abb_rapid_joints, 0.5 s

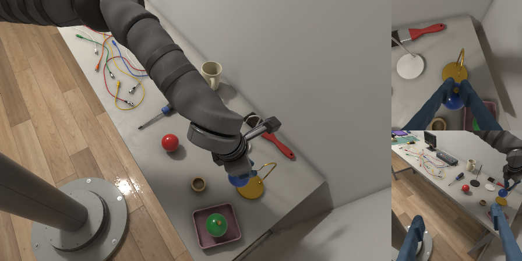R joints 24 44 18 130 -112 124 -83, 376 -227 346, 18 83 -53, 96 -2 29, 124. L joints 95 7 -109 54 -123 77 -131, 773 77 154, 45 12 -88, 30 -95 2, 10. Camera 639 -163 688, -3 53 -85, 99 13 5
T_ROB_R: MoveAbsJ [24.3,43.9,18.0,129.7,-111.7,123.9,-83.5], vmax, fine, tool0;
T_ROB_R: g_MoveTo 124.0;
T_ROB_L: MoveAbsJ [94.8,6.6,-109.4,53.7,-123.0,77.4,-131.1], vmax, fine, tool0;
T_ROB_L: g_MoveTo 10.0;

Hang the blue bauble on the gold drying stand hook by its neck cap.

T_ROB_R: MoveAbsJ [24.2,43.9,18.1,129.7,-111.6,123.9,-83.5], vmax, fine, tool0;
T_ROB_L: MoveAbsJ [92.8,3.9,-108.1,44.7,-119.8,76.1,-138.3], vmax, fine, tool0;
T_ROB_L: g_MoveTo 8.3;
